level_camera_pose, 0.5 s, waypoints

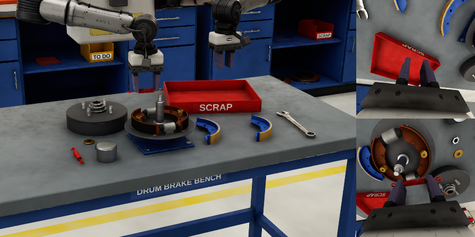R -87 512 1585, 0 100 0, -97 0 -25, 49. L 157 493 1776, 0 100 0, -91 0 -41, 25. Base. Camera 682, 1 36 93, 100 -1 0
R478628646500600500403500475049 L539623694500600500409500459025 B500500500

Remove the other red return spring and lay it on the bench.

R450633631500600500408500538039
